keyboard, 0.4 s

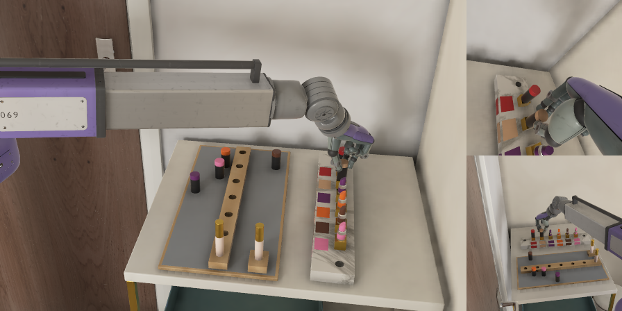R 240 712 1047, 0 100 1, 80 -1 60, 12, tips 15 34 122, 24 62 123, 7 60 122, -8 28 64, -17 31 57. Base. Camera 1619, 0 55 83, 100 0 0

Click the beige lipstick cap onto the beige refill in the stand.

> r4 w1 x12 thumb -3 -27 12 index 3 15 5 middle 1 13 6 ring 0 -1 2
